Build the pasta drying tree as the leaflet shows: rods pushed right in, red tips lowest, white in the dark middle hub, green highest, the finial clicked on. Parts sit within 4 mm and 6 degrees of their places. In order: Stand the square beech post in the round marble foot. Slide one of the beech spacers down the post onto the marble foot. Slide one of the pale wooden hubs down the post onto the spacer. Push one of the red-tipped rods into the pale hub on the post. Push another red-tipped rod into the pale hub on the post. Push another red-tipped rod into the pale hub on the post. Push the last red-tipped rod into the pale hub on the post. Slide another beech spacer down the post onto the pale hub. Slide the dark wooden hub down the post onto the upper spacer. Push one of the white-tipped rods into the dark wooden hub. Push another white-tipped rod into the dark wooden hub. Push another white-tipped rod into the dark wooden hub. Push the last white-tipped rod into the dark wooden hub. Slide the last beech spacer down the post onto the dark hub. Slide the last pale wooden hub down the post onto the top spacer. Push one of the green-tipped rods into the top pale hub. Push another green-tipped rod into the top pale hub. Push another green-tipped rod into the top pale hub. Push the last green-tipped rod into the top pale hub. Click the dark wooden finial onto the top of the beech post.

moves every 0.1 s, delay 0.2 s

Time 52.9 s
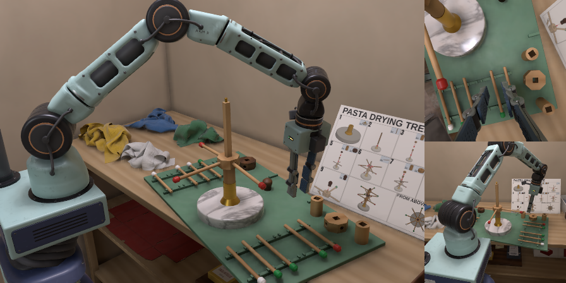C522 R553638493492599512587501548028e482534487

R514533495
R505520499
R501508500
hold
hold
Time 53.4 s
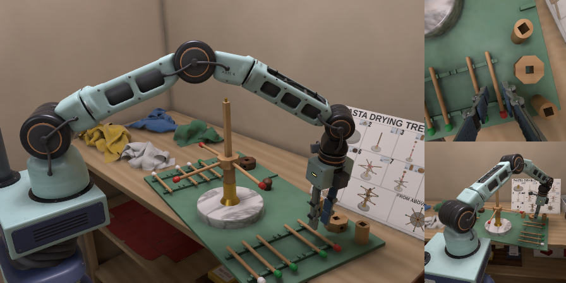C522 R562655489492599512587501548028e489548484

hold
R500511501
R500522501500501500500
R500523500
R500517500500500499472
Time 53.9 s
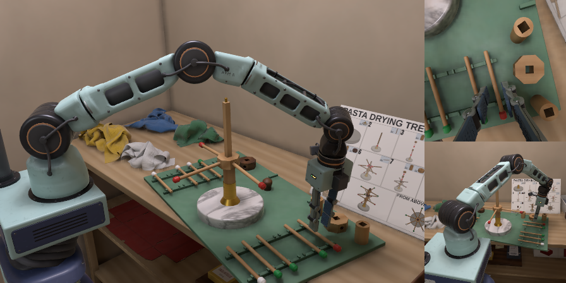C522 R562659489493599512588500548028e489550484

R500509500
R500503500500500500500
R500500500
hold
hold
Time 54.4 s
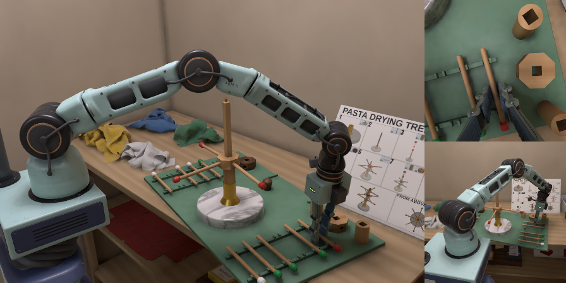C522 R562665489493599512588500548009e490553484

R500498500
R500490501
R498482504500498500500
R494480510500489500500
R491480517500479500500
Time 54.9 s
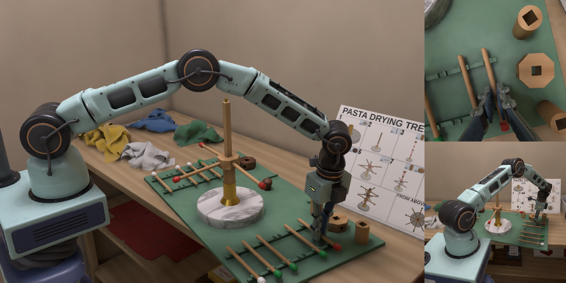C522 R562662489494599512588500548008e489550485

R489475526499470501500e492487515
R486470534499464501500e490485519
R484466539500461501500e488483519
R483466540500461501500
R481466545500462501500
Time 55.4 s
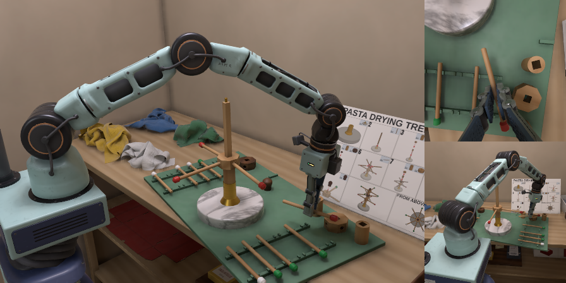C522 R556648503488599507553500585008e484541492

R478466550500462500500
R476470552500464500500
R475474554500466501500e487490517
R473481552500469501500e493494507
R475488545500474501500e499498498
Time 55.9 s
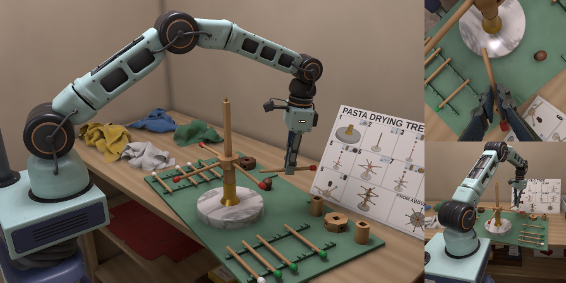C522 R545630529487599498484500599008e476532503

R481497530501483500500e501499497
R489504514501493500500e500499499
R494505505
R498502501
hold
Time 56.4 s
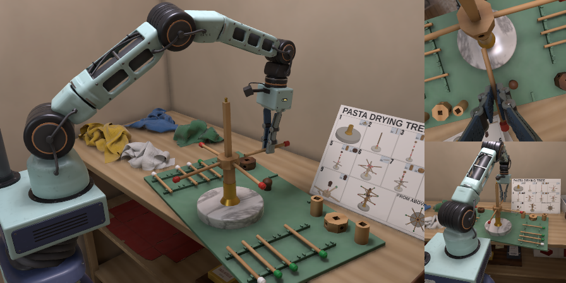C522 R535627546488599493451500587008e475531503

hold
R494499496e500495494
R489498493499499501500e499492488
R489498493
R491500494
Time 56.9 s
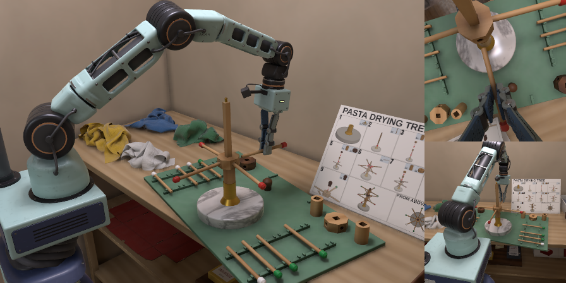C522 R532627545488599493451500587008e475529500

R491500495
R491500495
R490500495
R491500495
hold
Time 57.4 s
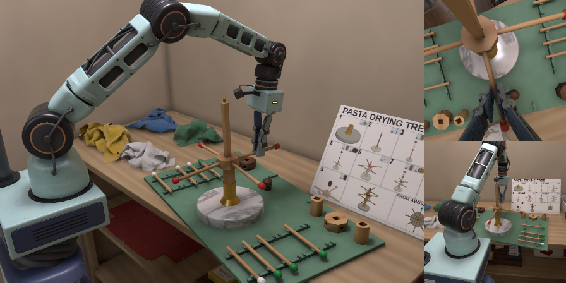C522 R527627542487599493451500587008e472524497

R498500498
hold
hold
R499500499500500500520
hold
hold
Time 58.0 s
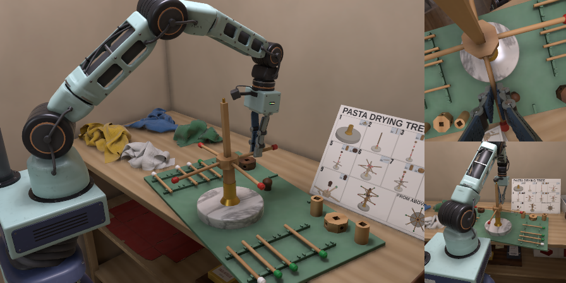C522 R526627541488599493451500587008e471523496

hold
hold
hold
R500494500
R501485501
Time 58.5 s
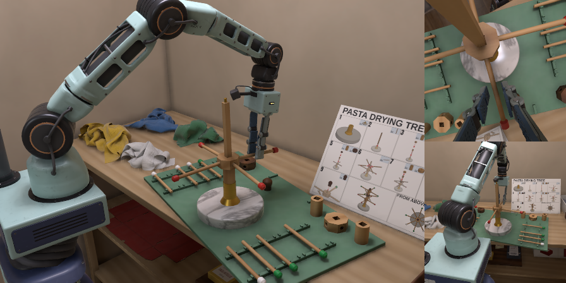C522 R526627541487599493451500587028e471523496

R508481501501500499500
R520486501502500497500
R534492500503500495500
R548496499504500493500e518521493
R556500495504506491500e522526490
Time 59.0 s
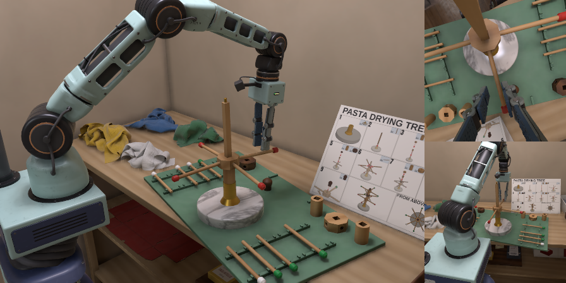C522 R534619541492600496451500587028e472524496

R559504490505516490500
R551507488505525489520
R538511486503530488500
R525515486502533488500
R513517485500534488500
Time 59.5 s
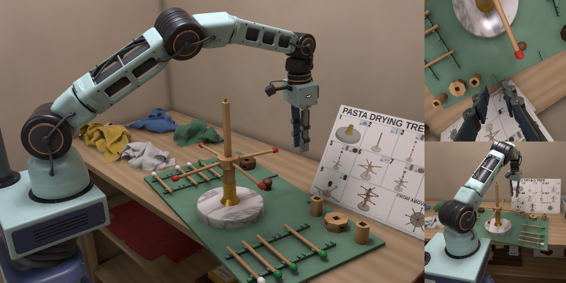C522 R562622536510600502482500598036e480534493

R504522484499534489500
R497526485498534490500
R494530486497533491500
R494533488496531492500
R496532491497525495500
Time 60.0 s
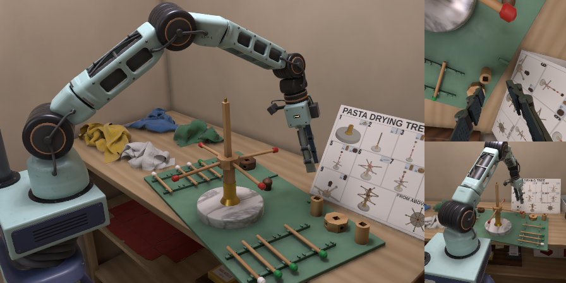C522 R563637527526595485550500587048e475530501

R500526493498516498500
R502515496499508499500
R501506498
hold
hold
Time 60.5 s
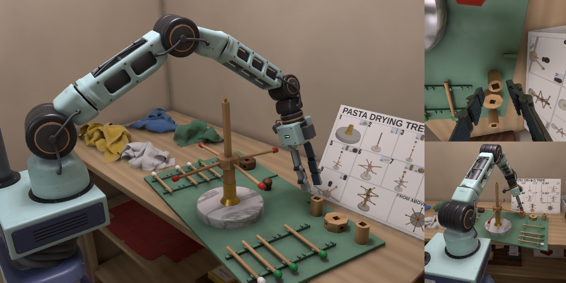C522 R563647525525594477568500574048e477537508

R502509498
R505519496
R507526493
R507526493
R505520495
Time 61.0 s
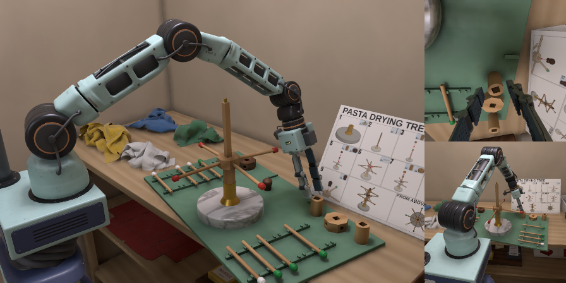C522 R565654523525594477567500574048e480541508

R503513497500500500460
R502505499500500500460
R501501500500500499460
R499500500500500499460
hold
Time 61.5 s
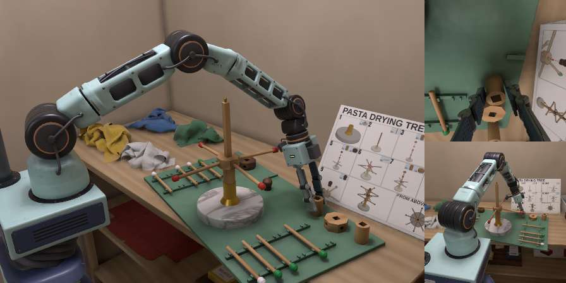C522 R567660521525594477567500574028e482546508

hold
R500498500
R500490501
R499479501
R491468503500503501500
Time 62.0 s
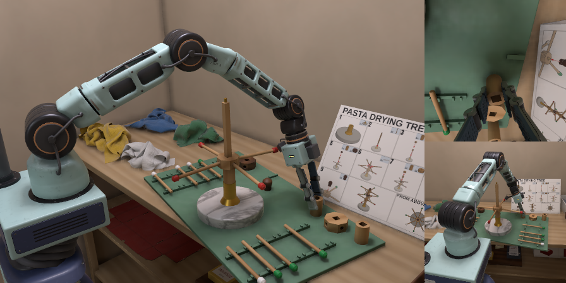C522 R567657521526594477567500574026e481544508

R482461506500506501500
R475451509500507500500
R471445509499507500500
R470440510499506501500
R469441510500505502500
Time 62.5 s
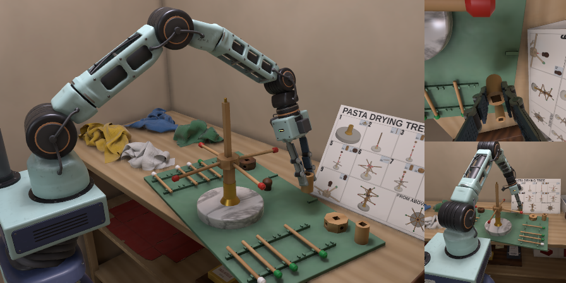C522 R557635525524594475574499567026e470528508

R469442510500505501500
R468441509500505501500
R466443509499505501500
R466445508499505501500
R464444509499505501500
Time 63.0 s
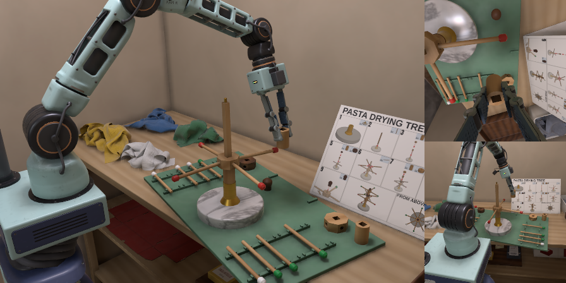C522 R539603530522594473580499561026e453510505

R462445508500505501500
R459447507500505501500
R456450507500506501500
R454458506499506501500
R454466505499506501500
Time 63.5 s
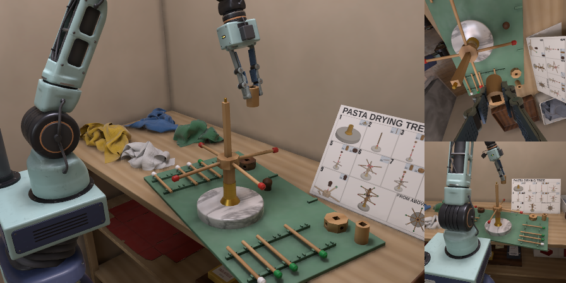C522 R518574534519594472585499553026e436500500

R464482503
R478497501
R490503500
hold
hold
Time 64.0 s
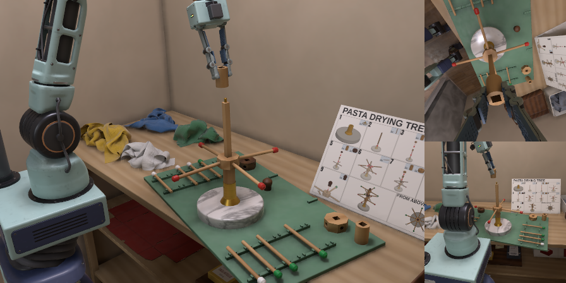C522 R502565536517594470588500548026e427496496

hold
R504505493499500500500
R507510486498500500500
R506515487498500500500
R503518492
R501517497
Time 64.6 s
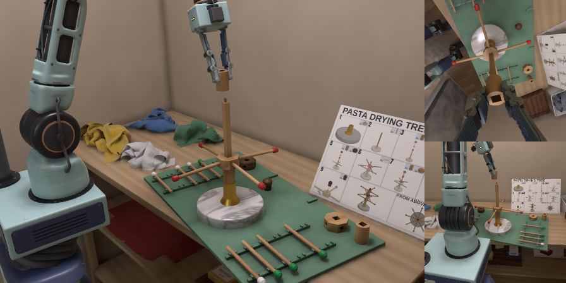C522 R504568532517593468588501548026e427496495

R501515499
R500513500
R500511500
R500506500
R500502500
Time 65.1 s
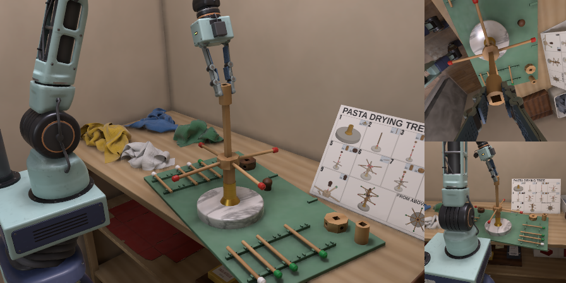C522 R504577531517593468588501548026e428496496

hold
hold
R500512500
R500526500
R501538500
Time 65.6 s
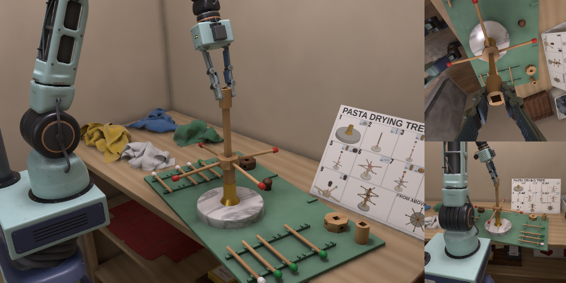C522 R504582531517593468588501548026e429496496

R501545500
R501548500500500499500
R501547500
R501542500
R501536499
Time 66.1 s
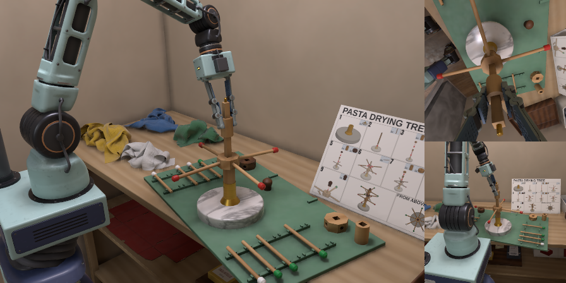C522 R504604531517593467588501548026e434499501

R500524499
R500514500
R500506500
hold
hold
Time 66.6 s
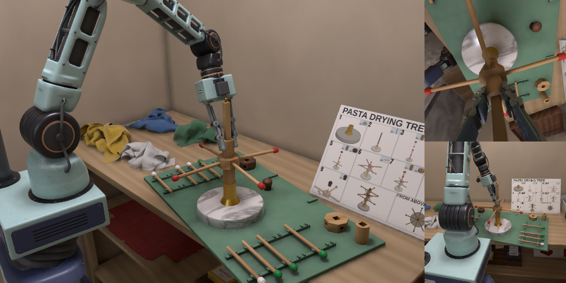C522 R505615530517593468588500548026e438502504

R500503500500500500522
hold
hold
hold
hold
hold
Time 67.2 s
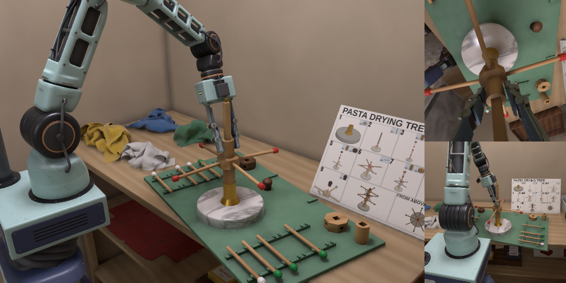C522 R505616530517593468588500548048e438502504

R499494502
R497485505
R496480510500502500500
R498483515500506500500
R502490527503511502500
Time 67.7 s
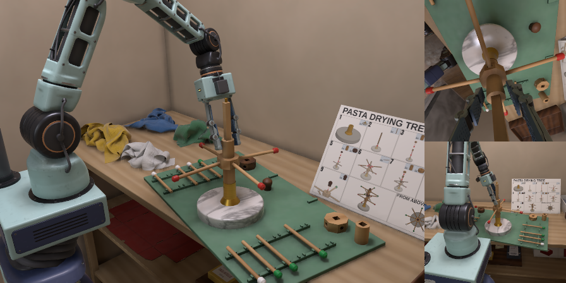C522 R504612532518593468588500548048e437501504

R507499541509517505500
R511510551515521505500
R513520554519522505500
R513527553521520504530
R515533550521518502500
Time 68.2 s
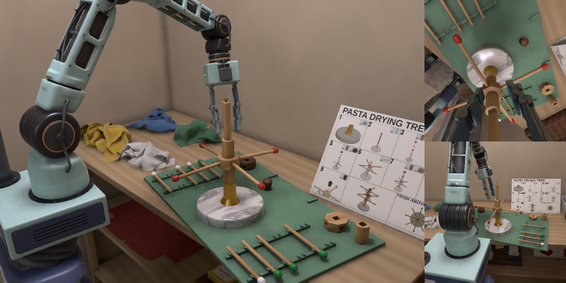C522 R507611552504598480598500521048e447509511

R515537548520517500500
R515538546519516498500
R514540545518515497500
R513541543516514497500
R513540541514514497500
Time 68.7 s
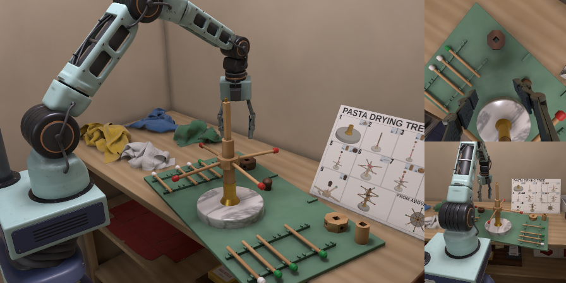C522 R515629579501599514599500488078e458520516

R512538538511513497500
R509532529508510497500
R506523517504505498500
R503514508
R501506503501501499500
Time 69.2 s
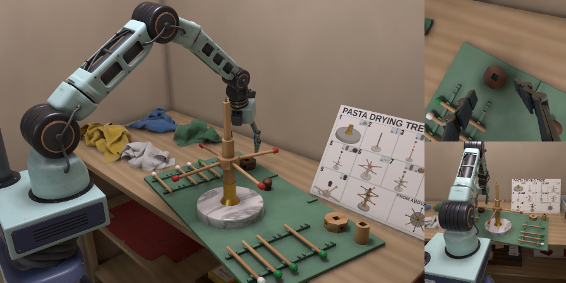C522 R521649598510594531594501467078e464533524

hold
hold
hold
R501510503
R502519506
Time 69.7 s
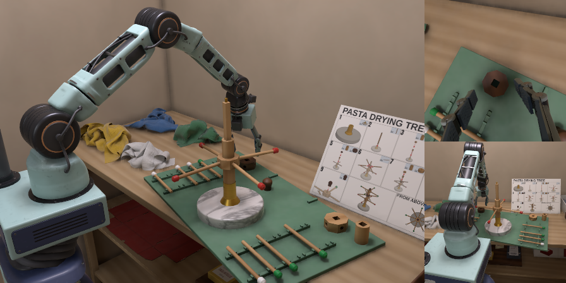C522 R522651599511594532594500466078e465534525

R503525508
R503525508
R503519506
R502512504500500499460
R501505502500500499460
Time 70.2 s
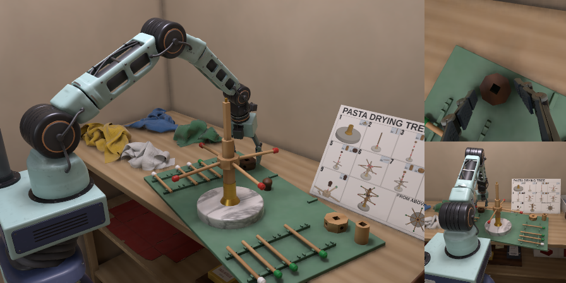C522 R523662603511594532594501466078e468543529

R500502500500500500460
R500500500500500500460
R500500500500500500460
R500500500500500500490
R500498500500500500490
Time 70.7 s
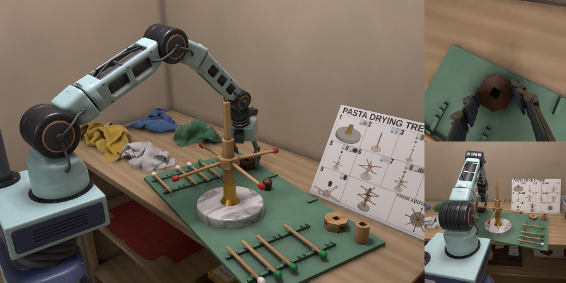C522 R523664603512594532594500466060e468545530

R500490500500500500490
R500480499
R498474491
R496470482
R493461474
